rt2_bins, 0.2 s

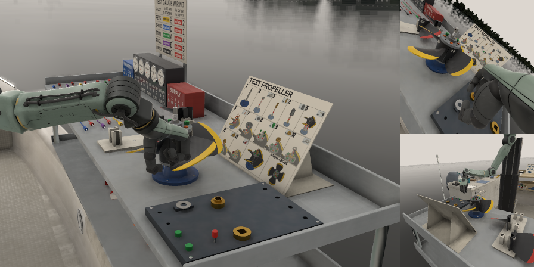R 670 -247 1017, 8 5 -100, 93 35 9, 13, tips 22 34 129, 23 79 131, 8 53 90, -13 48 79. Base. Camera 286 -1185 1466, 43 84 -33, 89 -45 1

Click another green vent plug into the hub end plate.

0 123 105 117 128 129 101 227 128 128 128 128 128 128 128 128 128 128 128 128 128 128 128
